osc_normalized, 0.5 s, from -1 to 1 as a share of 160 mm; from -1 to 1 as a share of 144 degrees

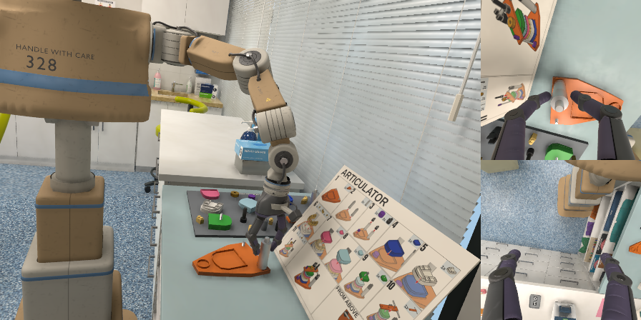R 285 -197 424, 0 0 -100, 0 100 0, 126, tips 0 -74 146, 0 74 147. L 460 462 68, 1 0 -100, 28 -96 0, 31, tips 0 24 146, 0 -24 147. Base. Camera 1106 102 509, -88 36 -30, 33 93 15

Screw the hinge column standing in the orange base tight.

[0.000, 0.000, 0.000, 0.000, 0.000, 0.000, -1.00, 0.000, 0.000, 0.000, 0.000, 0.000, 0.000, 0.005, 0.008, -0.003, 0.001, 0.003, 0.358, 0.50, 0.000, 0.000, 0.000, 0.000, 0.000, 0.000, 0.000, 0.000, 0.000]
